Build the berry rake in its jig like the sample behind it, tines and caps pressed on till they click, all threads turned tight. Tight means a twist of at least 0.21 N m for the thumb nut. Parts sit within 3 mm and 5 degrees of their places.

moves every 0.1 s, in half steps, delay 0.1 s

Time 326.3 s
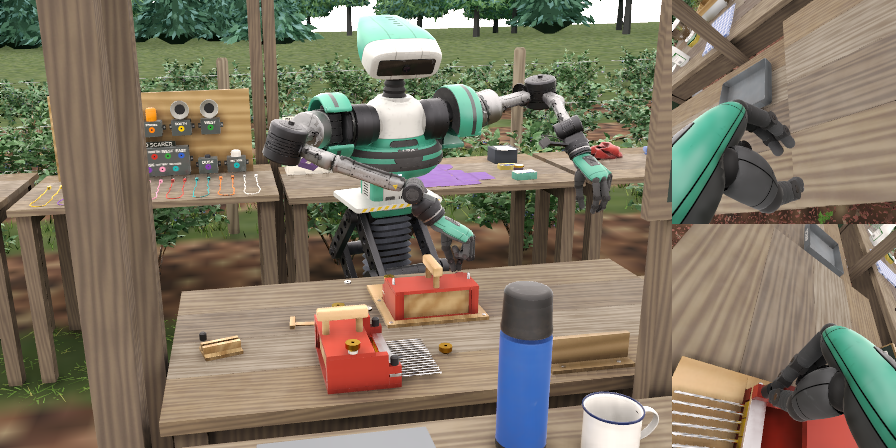C516 R570649655502600500599498488000t515537625i517549625m507543574r490540566l479539560e468573673 L666626705500600500455500589032t515477624i524430626m506430625r490460566l479461559e660561811

R500514502e504498499
R500518502
R498520500t501510497i502491497m500500499r500500499l500500499
R498526500t501511497m500500498r500501498l500500498
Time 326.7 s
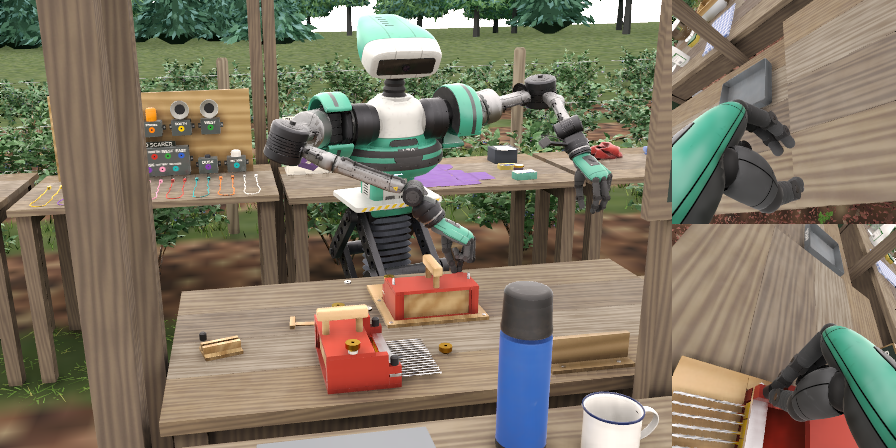C516 R571650655503600499599497488000t515537625i517549625m507543574r490540566l479539560e469573673 L666626705500600500455500589032t515477624i524430626m506430625r490460566l479461559e660561811

R496528501
hold
hold
R496486501500500502500t501508498i500493498
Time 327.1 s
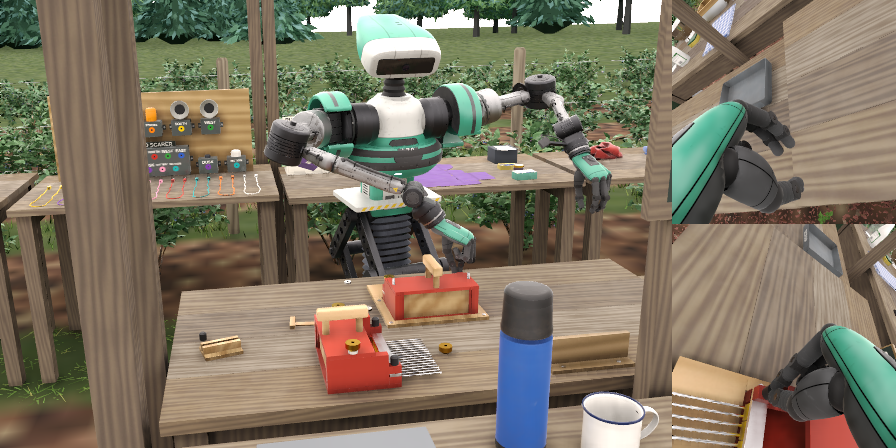C516 R571650655504600499599496488000t515537625i518548625m507543572r490541564l478539558e469573673 L666626705500600500455500589032t515477624i524430626m506430625r490460566l479461559e660561811

R498444500500500500500t500503499i500498499
R502398498t500498500i500502501e481458508
R492378497500502500500t500495499i499509501m500500501r500500501l500500501e473448513
R454396488500512502500t501491499i498516501m500500502
